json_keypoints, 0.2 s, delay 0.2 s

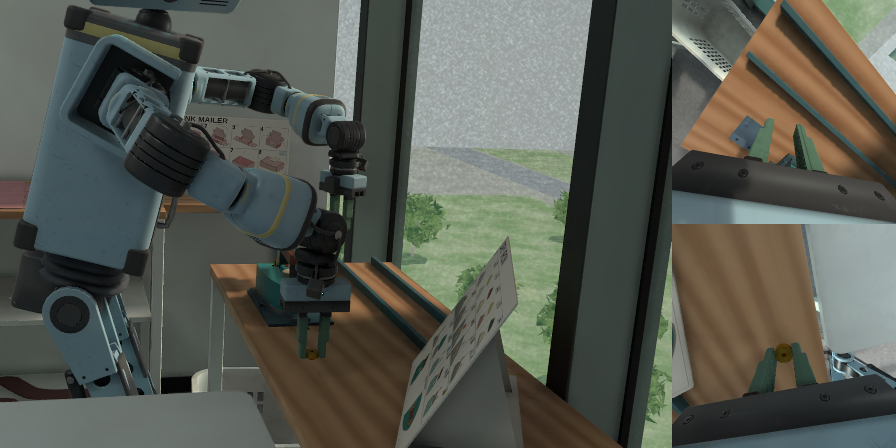R 342 -433 856, 0 0 -100, -100 -10 0, 22. L 471 208 934, 0 0 -100, 60 -80 0, 28. Base. Camera 161 -1873 1394, 14 97 -21, 99 -13 6
{"right": {"points": [341.3, -433.3, 975.9, 362.8, -431.2, 856.0, 320.6, -435.3, 855.8]}, "left": {"points": [470.7, 208.2, 1053.7, 485.3, 189.0, 933.6, 456.4, 227.7, 933.7]}, "base": [0.0, 0.0, 0.000]}

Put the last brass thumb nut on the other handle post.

{"right": {"points": [341.1, -367.7, 1039.0, 358.1, -365.9, 919.0, 324.2, -369.3, 919.0]}, "left": {"points": [470.9, 208.4, 1053.3, 485.4, 189.2, 933.3, 456.4, 227.9, 933.3]}, "base": [0.1, -0.1, 0.000]}
